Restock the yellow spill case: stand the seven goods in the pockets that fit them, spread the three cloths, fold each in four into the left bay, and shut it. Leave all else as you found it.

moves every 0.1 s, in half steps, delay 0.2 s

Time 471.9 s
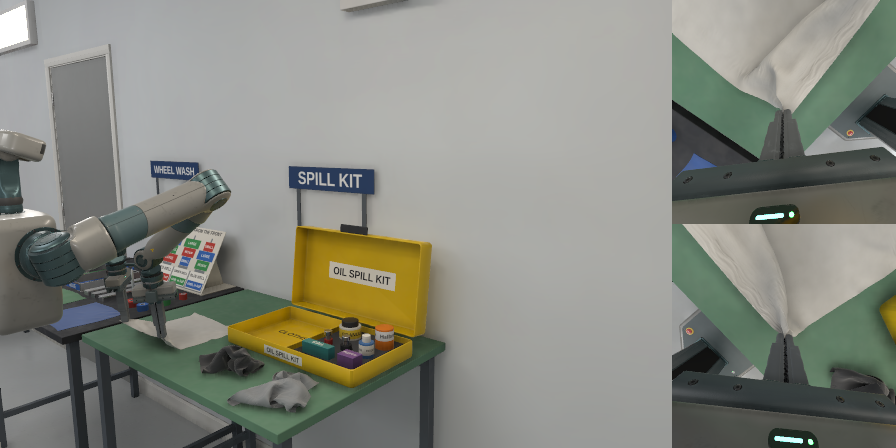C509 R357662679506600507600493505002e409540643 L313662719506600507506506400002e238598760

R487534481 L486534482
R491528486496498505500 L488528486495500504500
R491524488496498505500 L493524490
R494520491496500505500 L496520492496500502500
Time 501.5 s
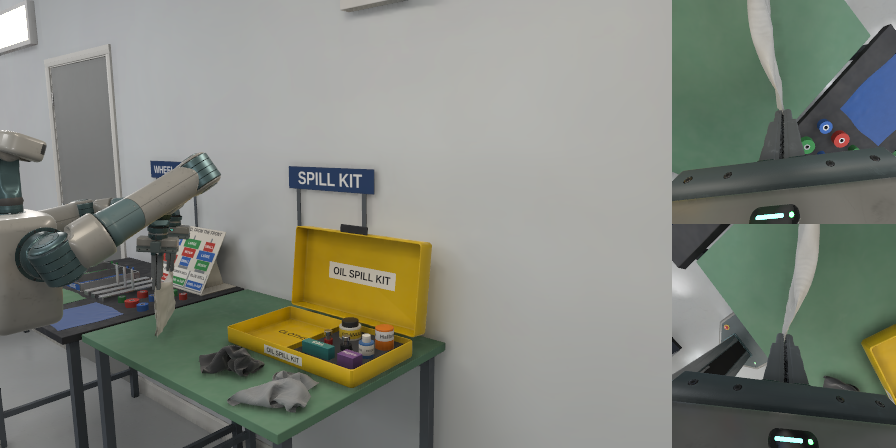C509 R346627704490600499599510508003e401526644 L341627767489599499401489492002e263569762

R432498522502542507500 L517498500504542505500e533474492
R432500525502540507500 L518500499502540504500
R434500526504540505500 L520498497502540504500
R435500527504540505500 L520500497501540506500
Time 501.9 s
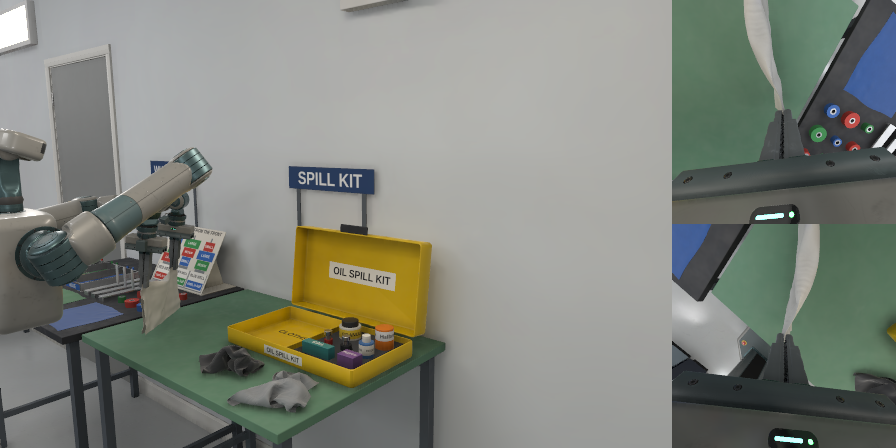C509 R334626708487599502598513485003e394522649 L343626769487599503402486515002e268565761

R435500527504542505500 L520500497501542506500
R434500526502542507500 L520500497501542506500
R434500526502540507500 L521500495504542505500
R434500526502540507500 L520500497504540505500
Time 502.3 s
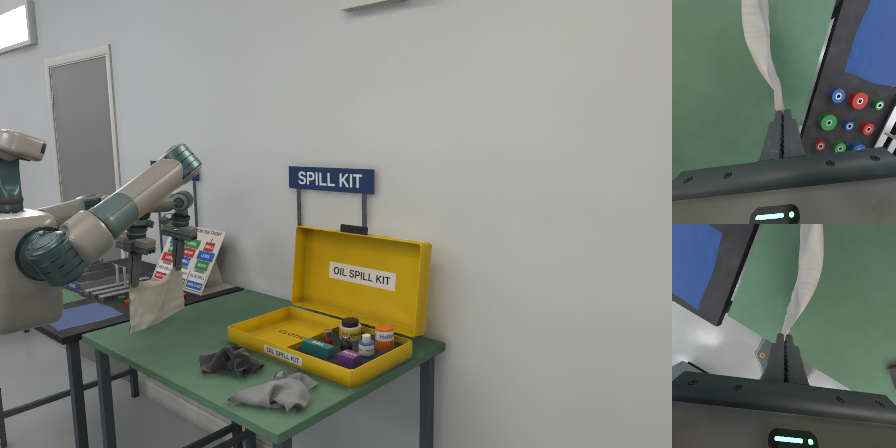C509 R324627713485599507592516463003e385520653 L347626769485599507408484537002e272564759

R438502524504540505500 L521500495504538505500
R455510514504534505500 L524508491504532505500
R477520501505524506500 L529520481504524505500
R507534480506514509500 L537534470505516506500
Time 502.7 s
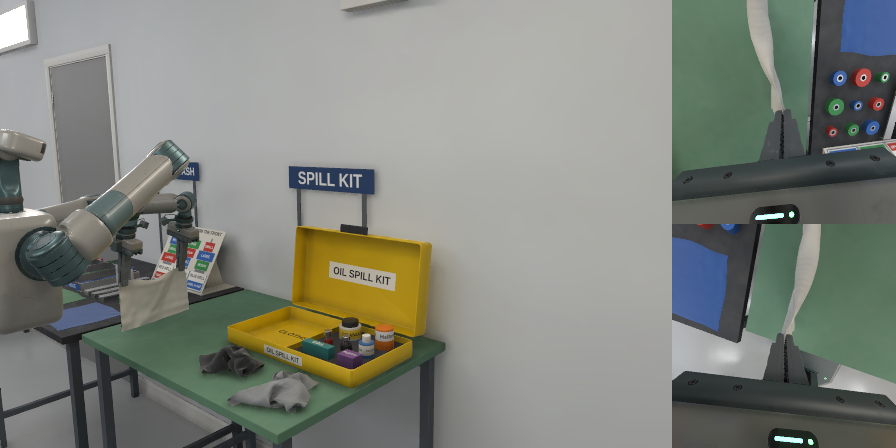C509 R313627717484598511580519443003e375517658 L350627769484598512420480557002e276564758

R529544467507506510500 L543546462508508509500e567520477
R544552458507502510500 L546552457508504509500e572522473
R546554454507500510500 L549554454508500509500e573524469
R546554452507500508500 L548554456507500508500
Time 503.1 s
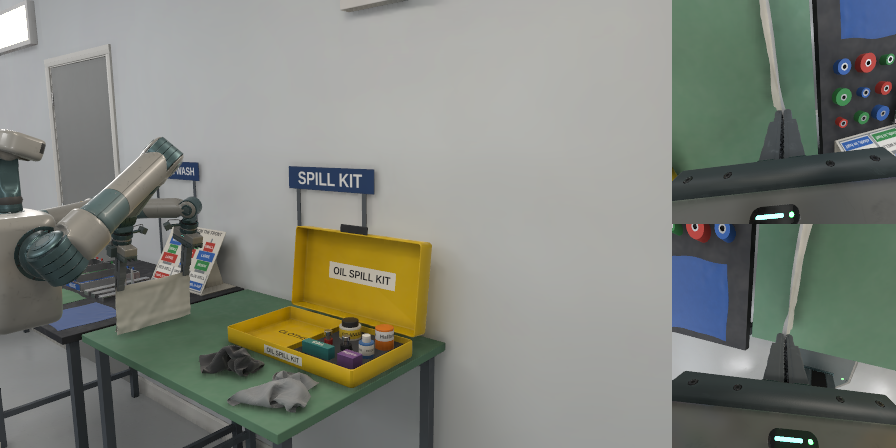C509 R312632716482597516572524435003e373515658 L355632765482597516428476565002e283566756

R546554452505500506500e517502487 L546554454507500508500
R548552451505500504500e516502492 L549552454
R550552452504500505500e533516492 L550550452505500504500
R551552451e560538489 L551552451505500504500
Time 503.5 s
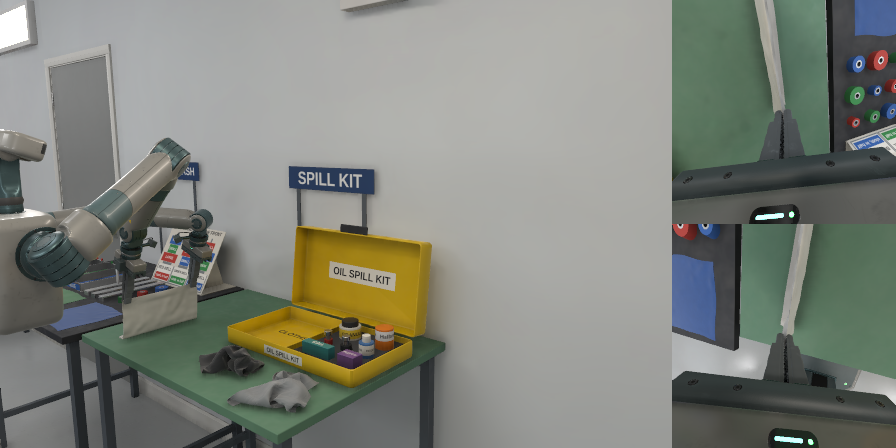C509 R319641709477595520571531436003e378516655 L363641758477595520429469564002e294570751

R551554451504500505500e590562482 L553554452505500504500
R551554451e615584473 L553552452
R551554451505502504500e631606460 L553552452503500502500
R550554450e634620450 L550550452505502504500
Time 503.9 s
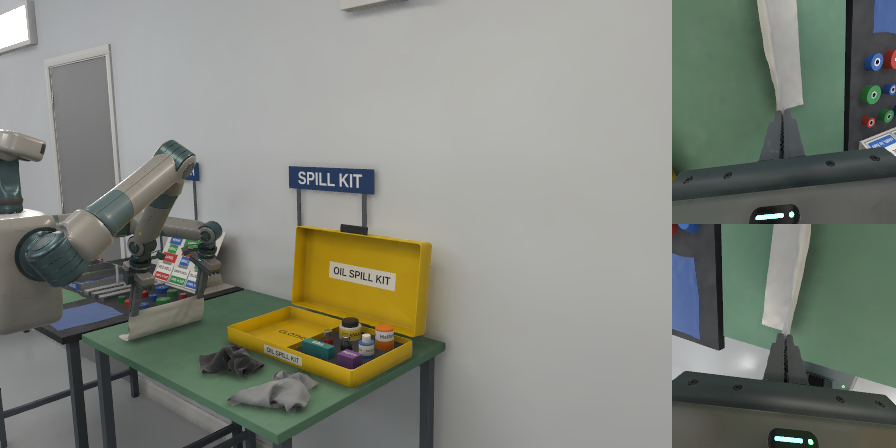C509 R328650702474594522570533437003e384519654 L371650751474594522430466563002e305576744

R548552451503502502500e629624439 L550550452
R546548454503500502500e609616436 L546548454
R542544459e592602436 L542542459503500500500
R537540463e575590439 L536538464
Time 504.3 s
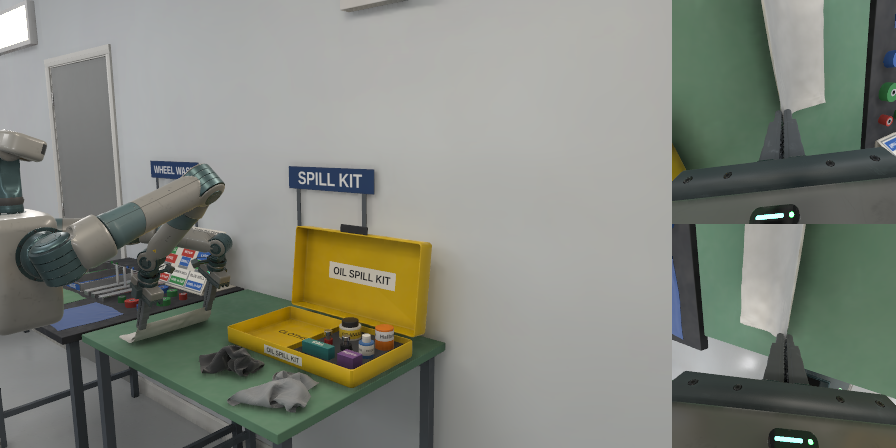C509 R336659694473593524569536437003e406537646 L380659743472593524431463562002e315581735

R535538466e563580442 L534536468
R532536467e555578442 L533534469
R531534468e546576444 L531534468
R527528473e537564450 L526528475
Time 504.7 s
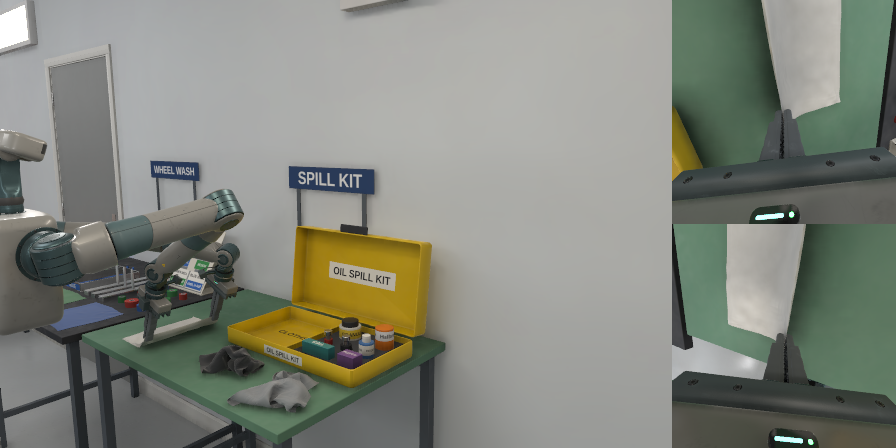C509 R343666688472593525569537438003e420553635 L387666737472593525431463562002e322586727

R520522480e526550462 L520520480
Re514530478
R502506494 L502504494
L497500498500500500500
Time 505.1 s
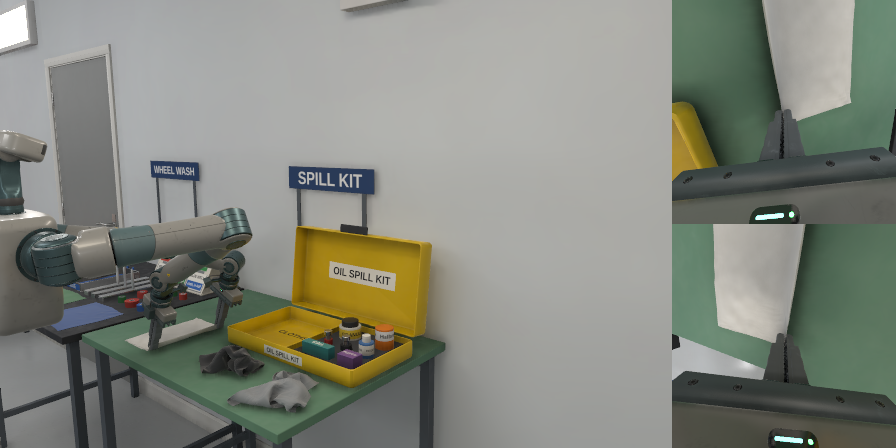C509 R348671683472593525569537438003e426564627 L392671732472593525431463562002e327590720

hold
hold
hold
hold
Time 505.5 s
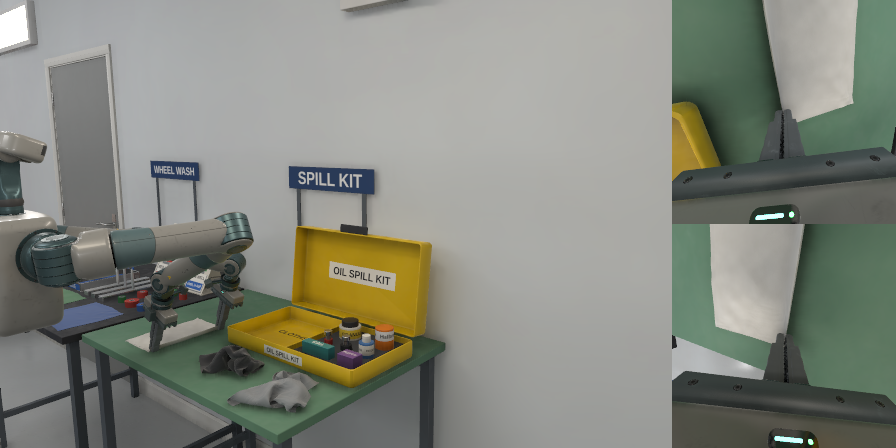C509 R349672683472593525569537438003e427566625 L393672732472593525431463562002e328590719

R497498500
R496498502 L494496501
L493496502
R494498501
L496498502
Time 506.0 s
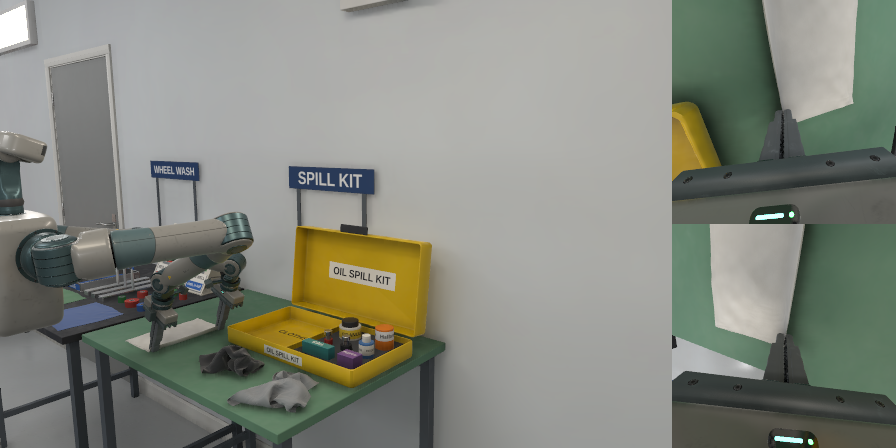C509 R349672683472593525569537438003e427566625 L393672731472593525431463562002e328590719

hold
hold
hold
R497498500500500500516 L496498499500500500516
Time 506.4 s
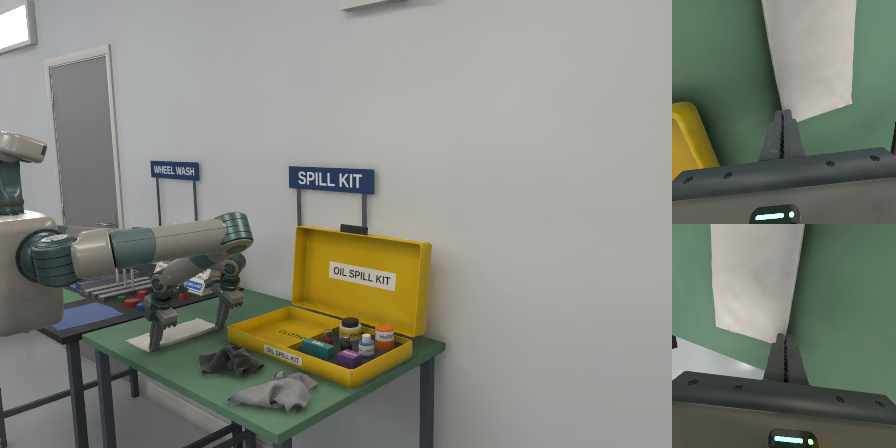C509 R349672683472593525569537438003e427566626 L392672732472593525431463562002e328590720

hold
hold
hold
hold
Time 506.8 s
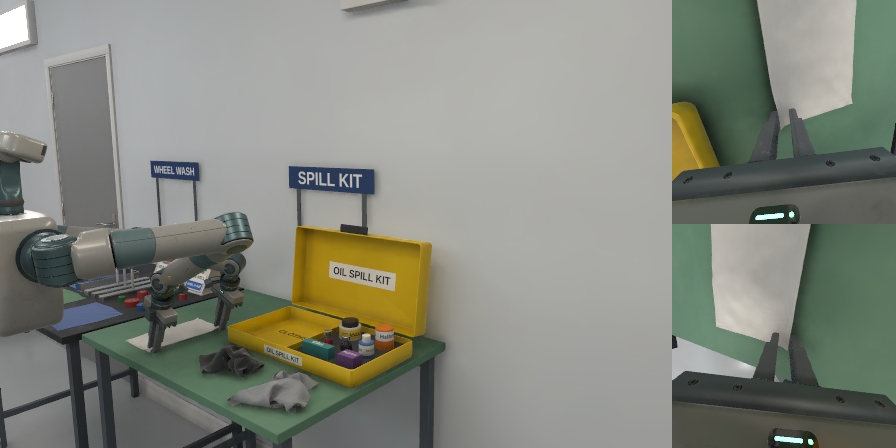C509 R349672683472593525569537438019e427566626 L392672732472593525431462562018e328590720

hold
R501492496 L501490496
R504484491 L506482492
R511470486e506472482 L512468487
R515460483e508460476 L513458482
R516456485501496498500e509450474 L509454484500496500500
R517458487501492498500 L500456493498492499500
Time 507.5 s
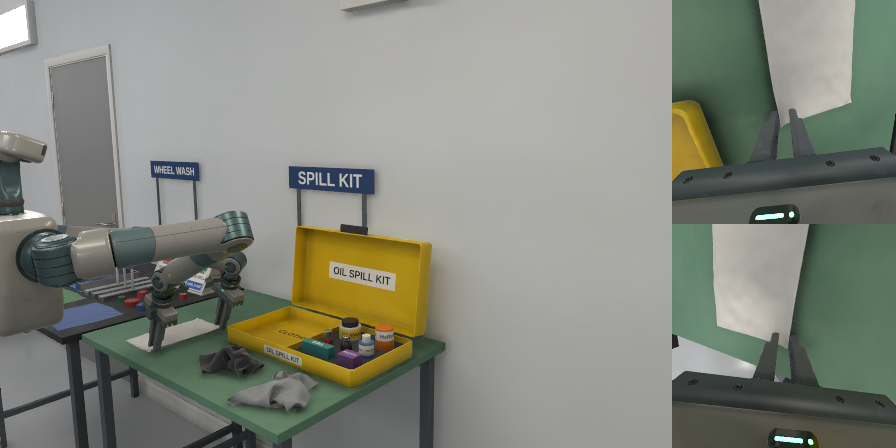C509 R350670682472593525569537438019e428564624 L393670731472593525431462562018e329589719

R515462493501484496500e502464484 L481462506495484496500
R512466501502478491504e500478490 L460466518492476494504
R511466506501470488500e497474498 L443468527490468493500
R510468507501466486500 L433466533490464493500
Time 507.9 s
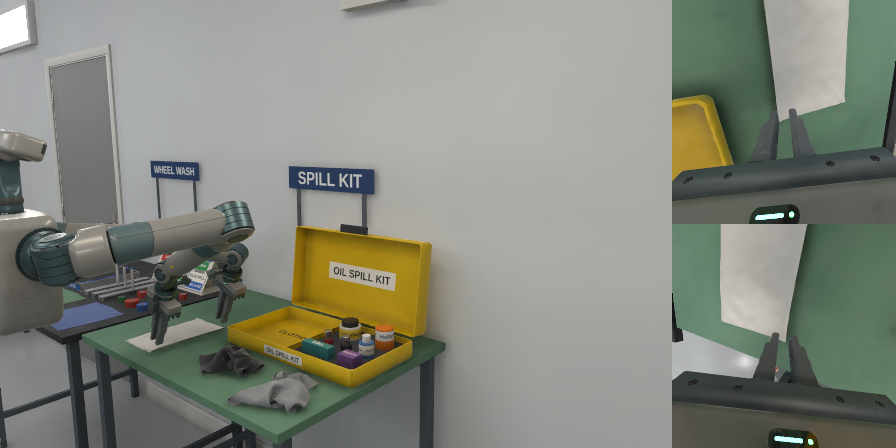C509 R353663680472593524572537441019e429556620 L394663729471593523429463560018e329585718

R510466507501462486500 L430464535489462492500
R510468507502462487503 L428466534489460492503
R511468508502462487500 L430466535489460492500
R512466511502462487500 L431466533489460492500e423488565
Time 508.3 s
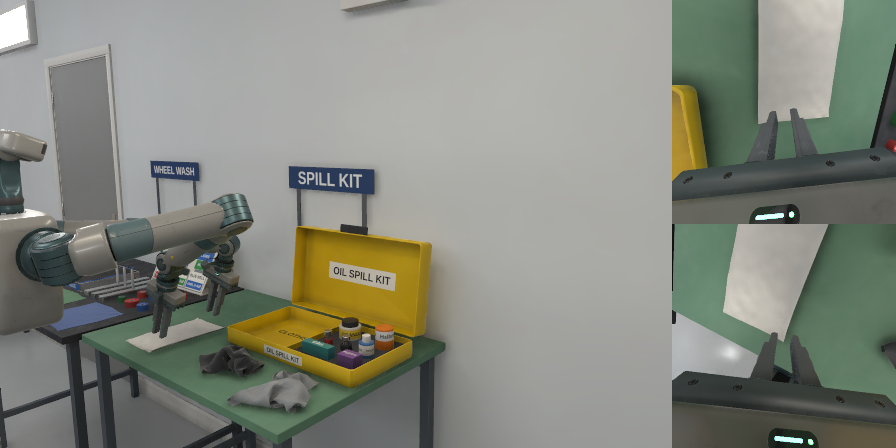C509 R355658681475595520584532455023e428551620 L385658734472595513417469547022e319583731

R512466511502462487500e483464513 L432466535489460492500e421490561
R512468511502462487504 L432466532489460492504
R512470511502462487500 L434470529489460492500
R515474513504462488500 L436474523489460492500
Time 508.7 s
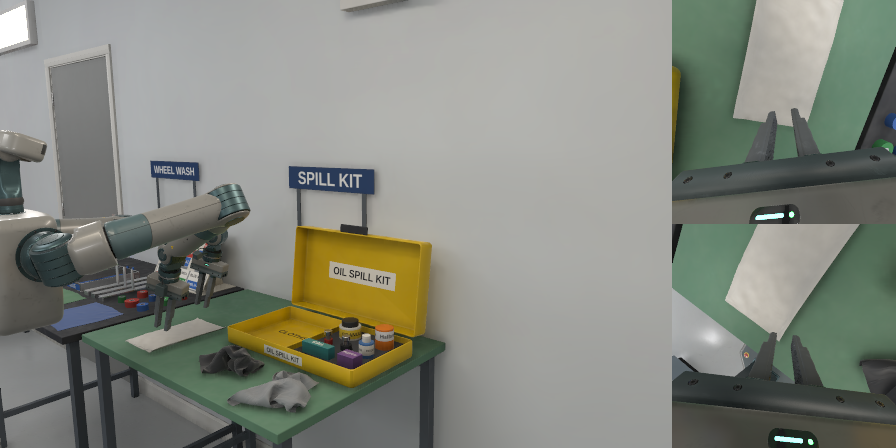C509 R358653683478596516593526475026e425545621 L374653740476597501407476528025e305581743

R515480516504462488500 L443480513492460491500
R516486519506462489504 L449484505492460491504
R518492523507462490500 L455490494494460491500
R518496526509462494500 L459494488494460491500
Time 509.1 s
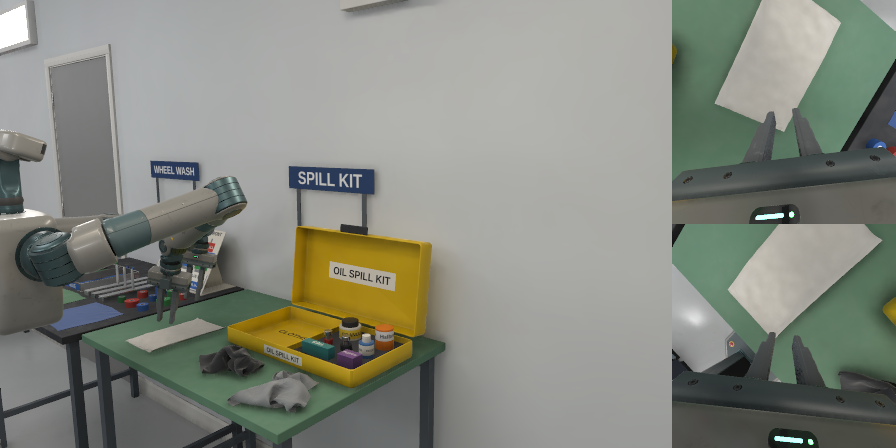C509 R360649685481597513598519497030e424541623 L364648745482598491402483507029e291581752

R519498529509462494500 L463498480496460492500
R520500530509462494504e504518505 L465502477496460492504
R520502530509464494500e504518505 L466502475497458490500
R519504531509464494500e502516507 L466502475497458490500
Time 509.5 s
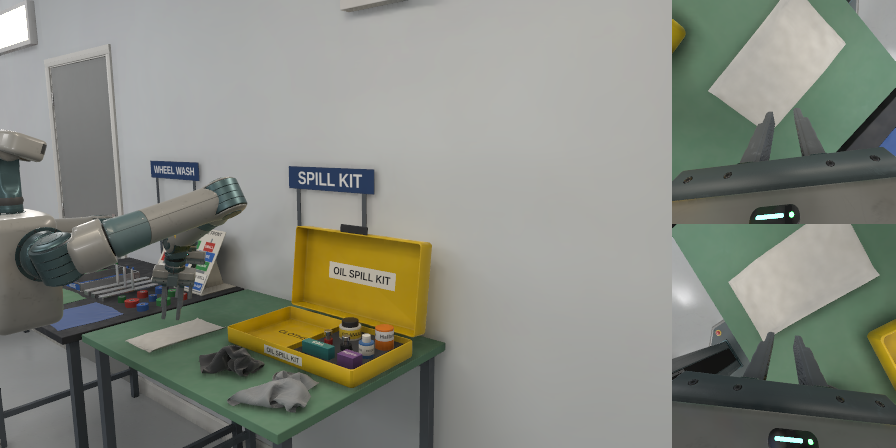C509 R363648689483598514597515519034e424542623 L357647744490598485402488485033e278583757

R519504531511464496500e504522505 L468502476497460490500
R517502530511462496503e504522505 L468502476496460489503
R520502530511462496500e504524505 L468502476496460489500
R520502530509462494500e502522507 L466502475496460489500
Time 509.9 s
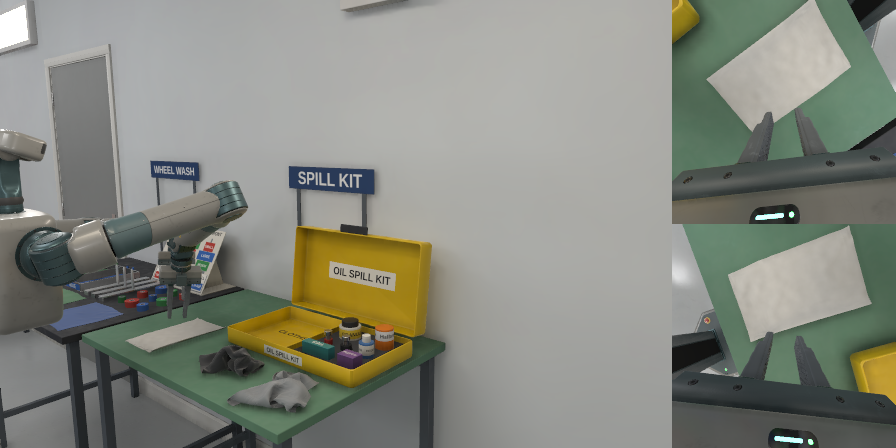C509 R366648695483597515591510540038e424544624 L352648740500598482408493462037e267586760

R520502530509462494500e502524507 L466502475496460492500e438508507
R519502529508464496503e502524507 L467502478496460492503
R517502525508468496500 L471500481496464492500
R515502523508472496500 L476500482498470493500
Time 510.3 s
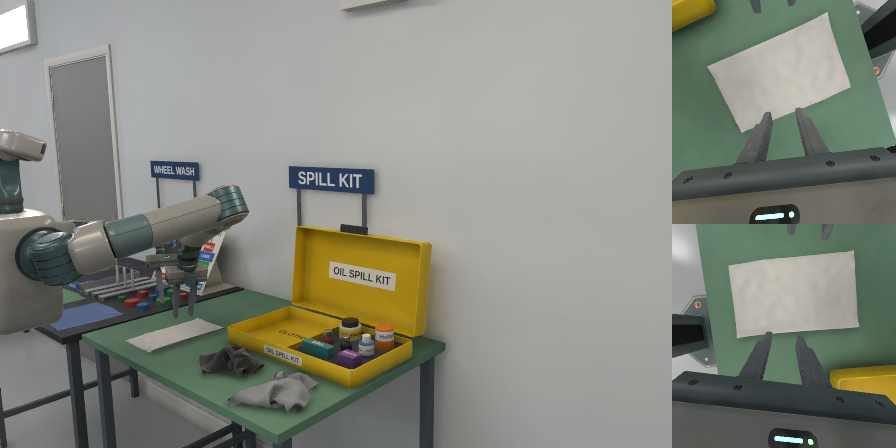C509 R370649700482597516581505559041e425547625 L347649737510598481418497442040e256588762

R510500517507478498500 L481500486498478493500
R507500510504486498500 L488500489498484496500
R505500504503492500500 L492500494
hold
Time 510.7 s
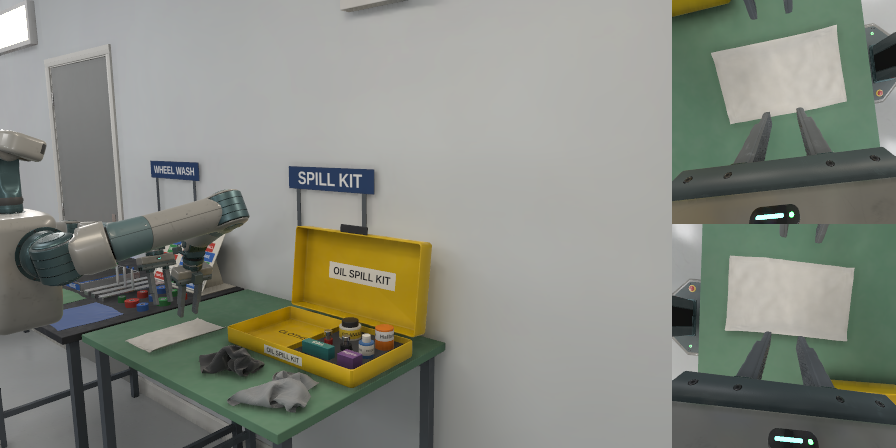C509 R372649704481597517569501572044e425550625 L342649734518597483430500428043e247589762

hold
L500498497
hold
hold
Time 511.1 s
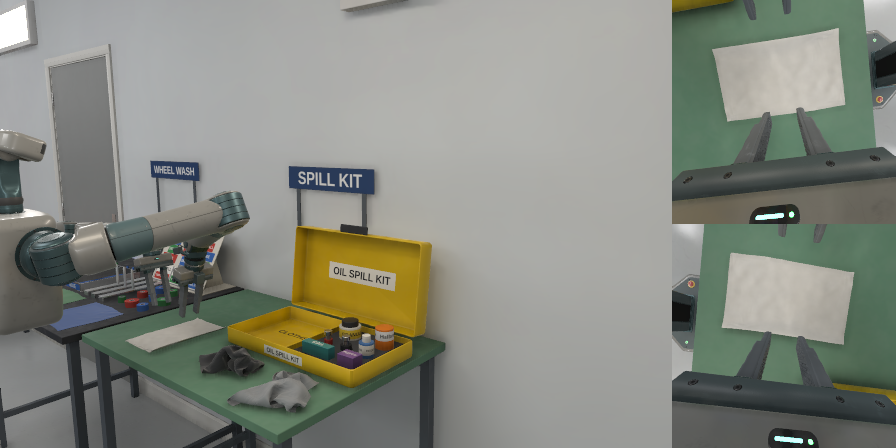C509 R373650705480597517567500575044e425551625 L342649734519597482433500426043e245589762

hold
hold
R501498496 L502498497
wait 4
R497504500 L502504494
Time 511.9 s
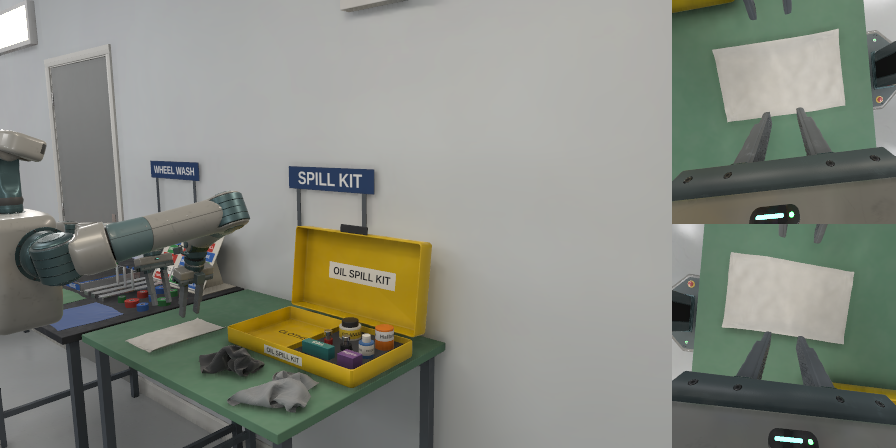C509 R373650705480597517567500574044e425551625 L342649733519597482433499426043e246589762

R495512504 L506512492
R488528509 L511528488
R485542514 L515544486
R481558516 L519558484
R481566519 L519568481
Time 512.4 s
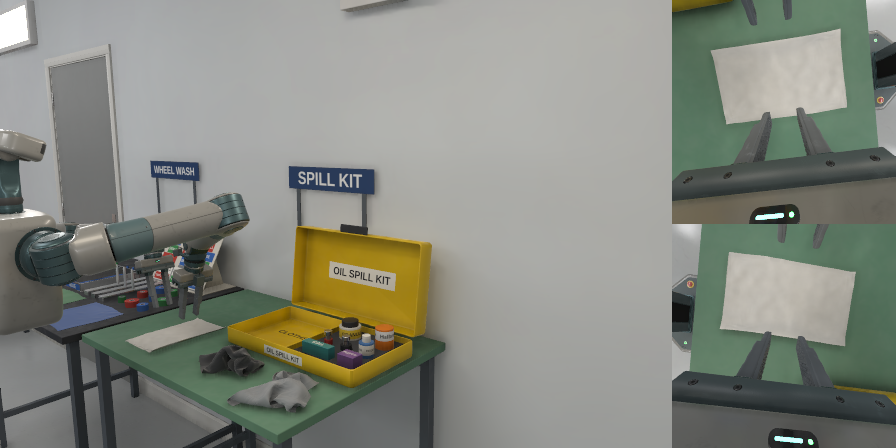C509 R372652706480597517567500574044e425552626 L343652733519597482433500426043e247590762

R486568512e486540532 L515568486
R490564507e488538526 L510566490
R496554502e491536518 L504554495e508526493
R496544499 L501544496
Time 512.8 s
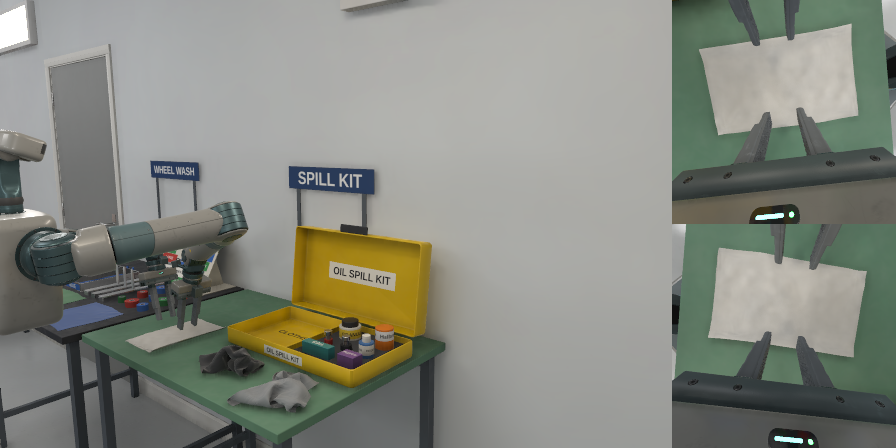C509 R370663709480597517567501575044e423559632 L346663730519597482433499426043e250596761

R498532499 L500532497
R500524497 L500524497
R500518497 L500518497
R500512497 L500512497
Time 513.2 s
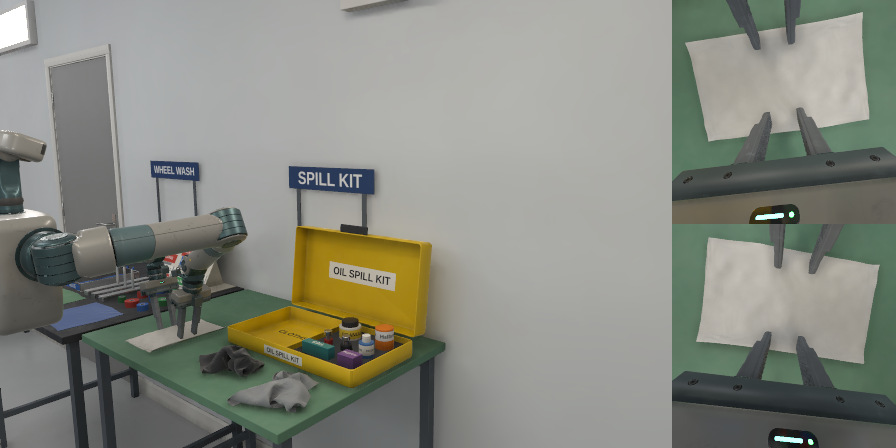C509 R369671709480597517567500575044e422564634 L346671730519597482433499426043e251600760

hold
R500502497 L498502499
hold
hold
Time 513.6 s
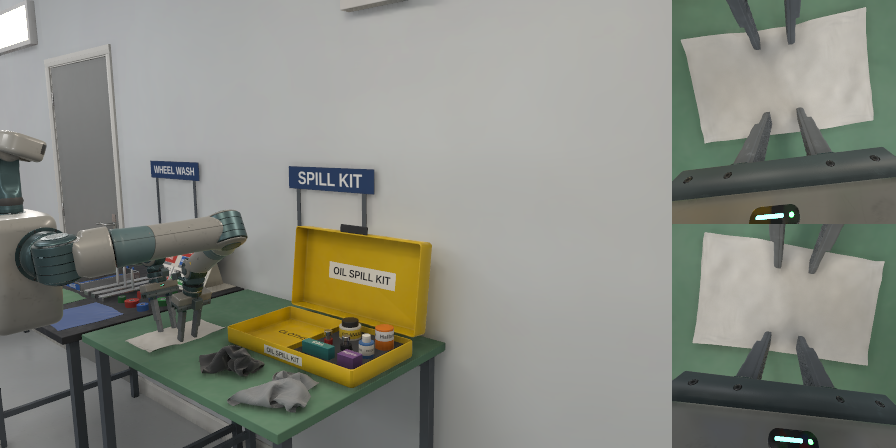C509 R369673709480597517567500574044e422565635 L346673730519597482433500426043e250602759

R501500498500502500492 L500500497500500500495
hold
hold
L500502497500500500497
hold
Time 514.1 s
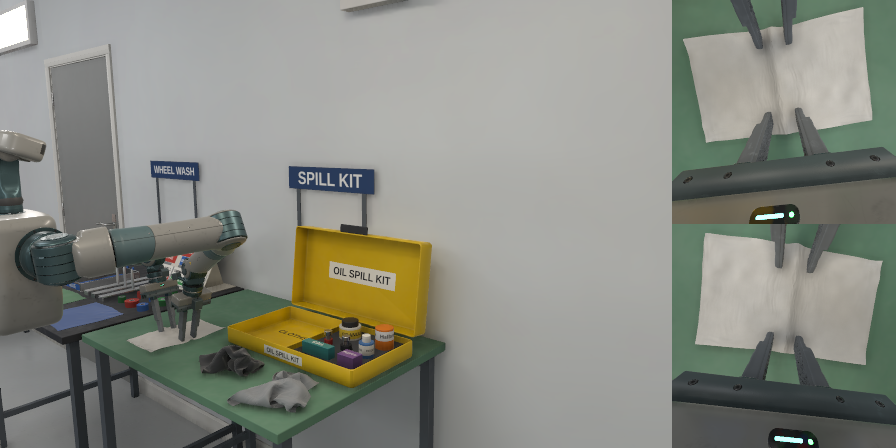C509 R369673709481597517567500574036e422565635 L346673730519597482433500426038e250602759

hold
R500500497500500500493 L500500497500500500495
hold
L500500497500500500497
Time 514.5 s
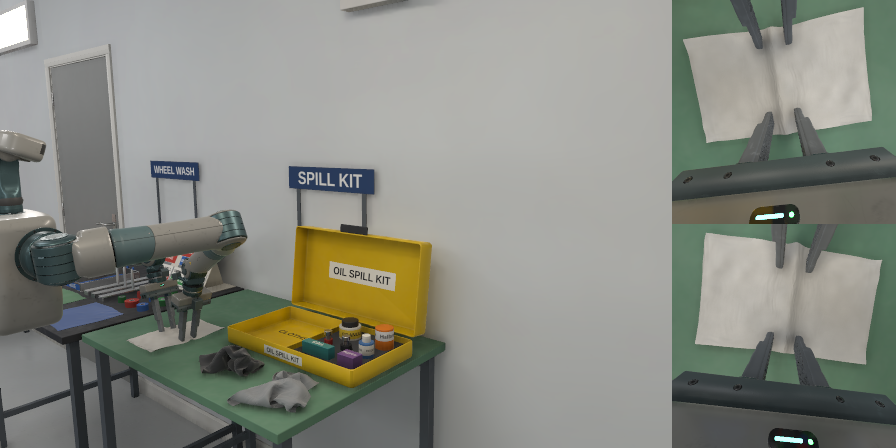C509 R369673709481597517567500574029e422565635 L346673730519597483433500426031e250602759

hold
R500500497500500500493 L498502499500500500495
hold
L498502499500500500497
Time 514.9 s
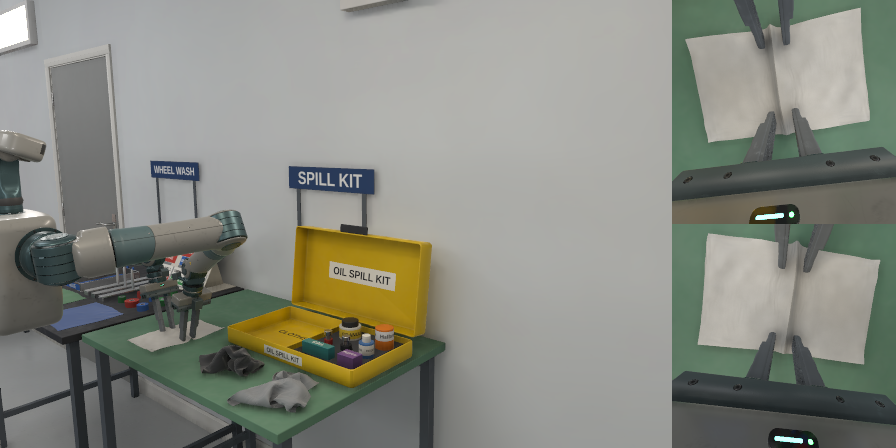C509 R369673709481597517567500574022e422565635 L346673730519597483433500426023e250602759

hold
R498500499500500500493 L500502497502500501495
hold
R498500499500500500493 L500500497500500500495
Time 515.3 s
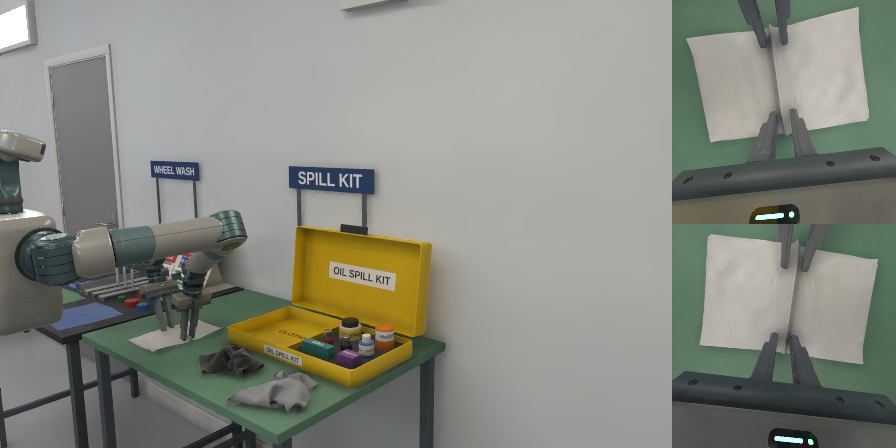C509 R369673709481597517567500574015e422565635 L346673730519597482433500426016e250602759

R500500497500500500493 L500500497500500500500
R500500497500500500495 L498500499500500500497
hold
L498500499500500500497
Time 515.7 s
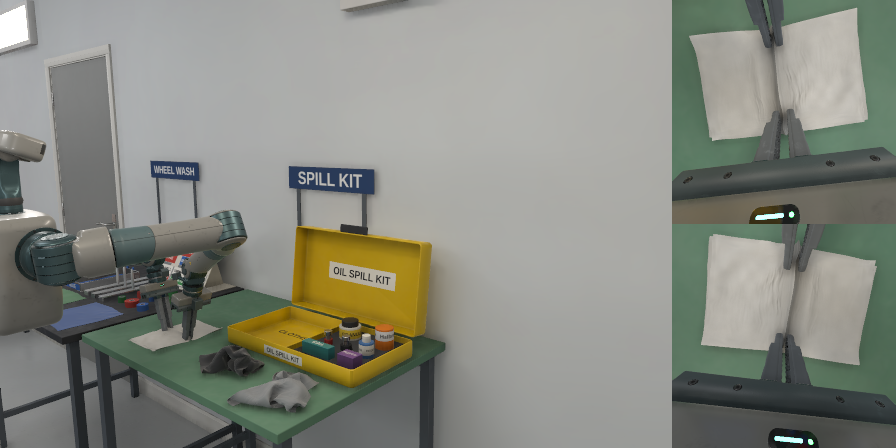C509 R369673709481597517567500574004e422565635 L346673730519597483433500426007e250602759

hold
L500500497500500500497
hold
hold
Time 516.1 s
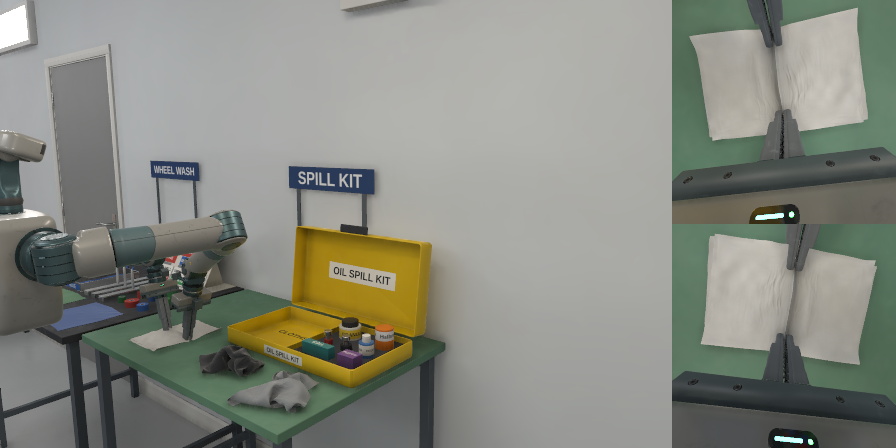C509 R369673709480597517567500574004e422565635 L346673730519597483433500426002e250602759

L500502497500500500504
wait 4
L501496496
L502492494
L507492490
L511492488
L513494485
L513496485
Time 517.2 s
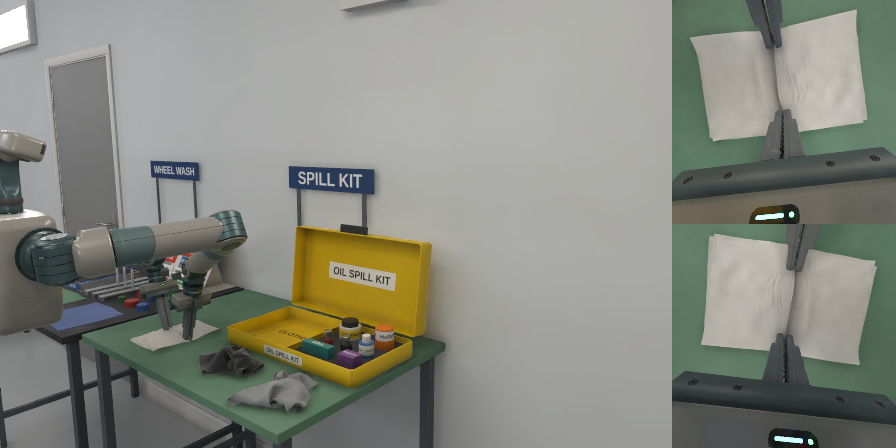C509 R369673709480597517567500574004e422565635 L347672729519597483433500426002e251602759

hold
L505498494
hold
hold
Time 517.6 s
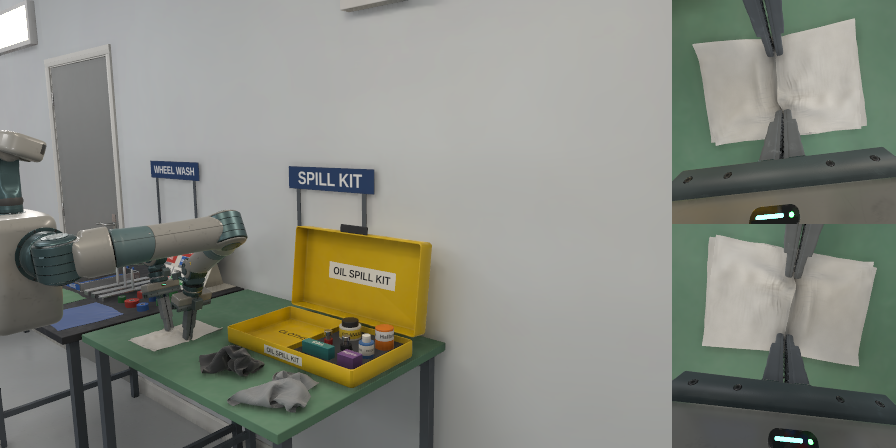C509 R369673709480597517567500574004e422565635 L349672727519597483433500426002e253602759

L501498498500500500540
L500498497500500500540
L500498497500500500529
hold
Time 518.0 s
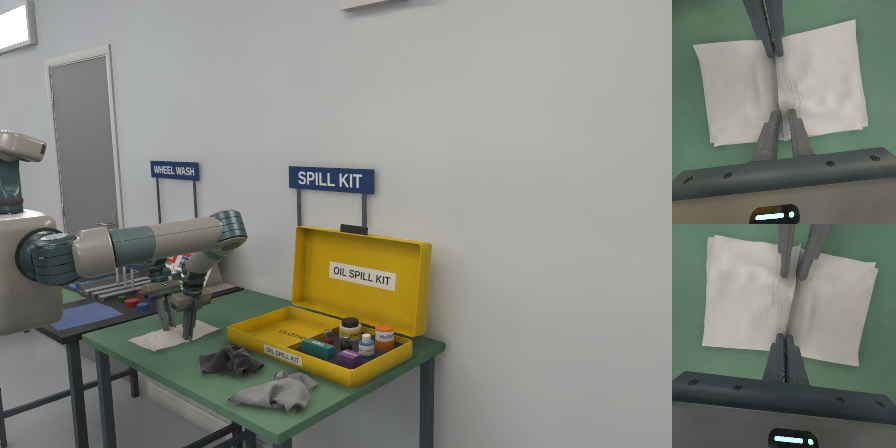C509 R369673709481597517567500574004e422565635 L349672727519597483433500426032e253602759

hold
hold
L496498502498500499500
L494498505498500496500
L490498507495500494500
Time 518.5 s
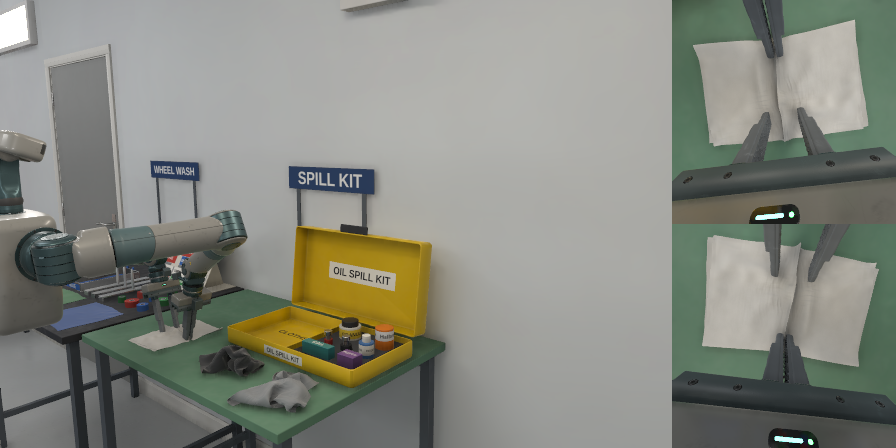C509 R369673709480597517567500574004e422565635 L349672727519597482433500426046e253602759

L487496508493500492500
L487496508492500491500
L486496509492500491500
L486496509493500490500
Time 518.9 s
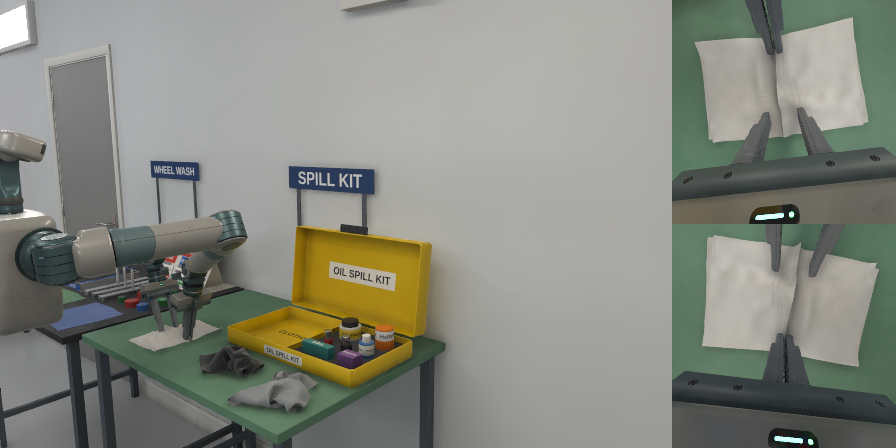C509 R369673709480597517567500574004e422565635 L348672729522595480433500426046e250602759

L487496511493500490500
L486496512493500490500
L487498511492500491500
L488502506493500492500
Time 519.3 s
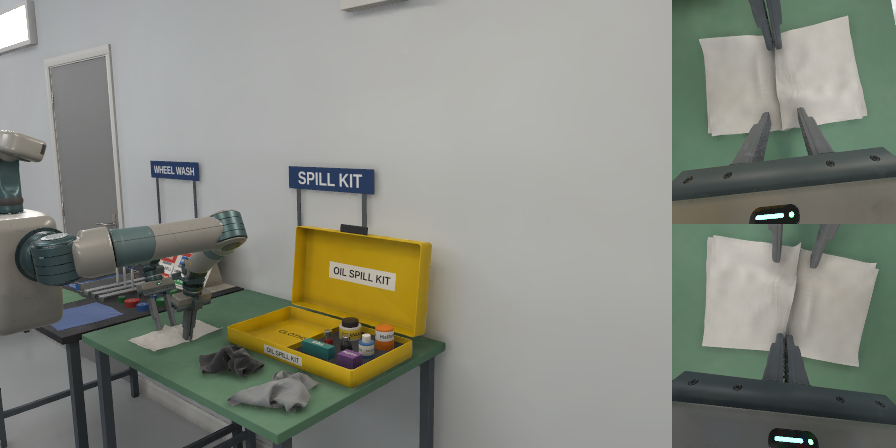C509 R369673709480597517567500574004e422565635 L345671731528593475433500426046e243603759

L493506502
L496510499
L498512499
hold
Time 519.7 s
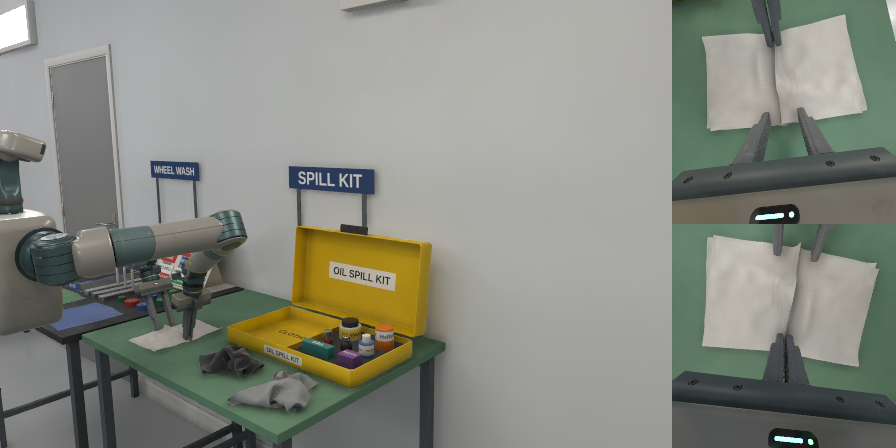C509 R369673709481597517567500574004e422565635 L344672732531591472433500426046e238604759

L500506497
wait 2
L500502497
L498498499
L497500500
L496500502
L497504500
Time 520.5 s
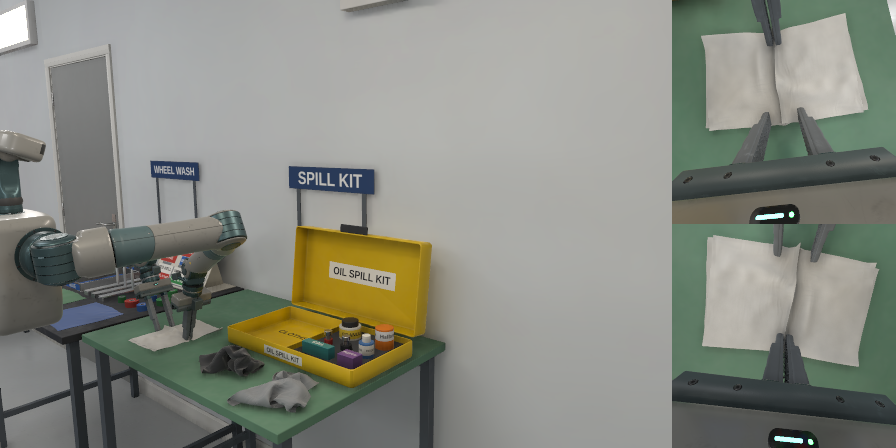C509 R369673709481597517567500574004e422566635 L344672732531591472433500426046e238605758

L498506499
L498508499
hold
hold
